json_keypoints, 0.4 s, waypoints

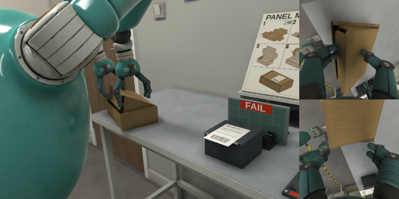R 375 30 924, 9 -3 -100, 97 -23 10, 93, tips 0 -58 146, 12 52 146, -12 52 147. L 406 204 915, 28 -10 -95, 91 -28 30, 54, tips 0 36 145, 12 -35 146, -12 -35 146. Base. Camera -133 -676 1192, 61 73 -31, 75 -66 -9
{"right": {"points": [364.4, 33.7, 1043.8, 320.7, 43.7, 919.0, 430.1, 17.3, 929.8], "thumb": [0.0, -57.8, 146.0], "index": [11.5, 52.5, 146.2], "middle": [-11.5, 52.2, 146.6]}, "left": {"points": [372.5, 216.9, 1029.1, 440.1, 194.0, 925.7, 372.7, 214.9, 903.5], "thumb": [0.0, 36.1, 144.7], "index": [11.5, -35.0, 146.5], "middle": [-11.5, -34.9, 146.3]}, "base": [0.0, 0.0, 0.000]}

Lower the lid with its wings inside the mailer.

{"right": {"points": [351.4, -26.5, 1075.2, 301.6, -15.1, 949.8, 422.6, -44.3, 961.6], "thumb": [0.0, -62.4, 145.5], "index": [11.5, 60.7, 146.2], "middle": [-11.5, 60.0, 146.5]}, "left": {"points": [369.0, 216.9, 1024.2, 430.5, 196.4, 919.3, 379.2, 212.4, 901.4], "thumb": [0.0, 31.3, 144.8], "index": [11.5, -30.1, 145.8], "middle": [-11.5, -30.2, 146.2]}, "base": [0.0, -0.1, 0.000]}
